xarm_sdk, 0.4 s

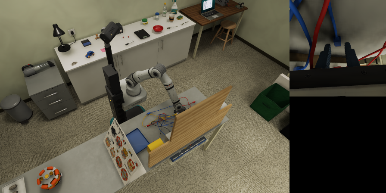R 359 -578 27, 48 -50 -72, 73 68 1, 28. Base. Camera -477 -1093 1481, 33 53 -78, 85 -53 -1
arm.set_servo_cartesian([358.7, -577.7, 27.2, 179.5, 43.8, 132.8])
arm.set_gripper_position(214)
base.move(0.0, 0.0, 0.0)

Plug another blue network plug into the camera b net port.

arm.set_servo_cartesian([360.0, -579.4, 13.0, 179.5, 43.8, 132.8])
